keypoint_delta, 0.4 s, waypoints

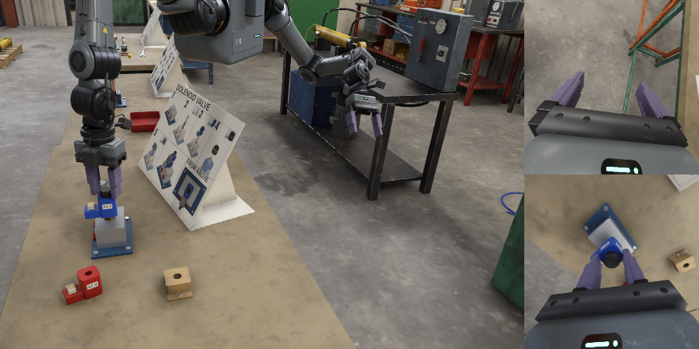R -334 484 846, 0 100 0, 98 0 -20, 40. L 363 490 1306, 12 73 -68, -91 -19 -37, 94. Base. Camera 619, 2 45 89, 100 -5 0

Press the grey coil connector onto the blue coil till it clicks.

R497470508499501493501500506 L500500500 B500500500
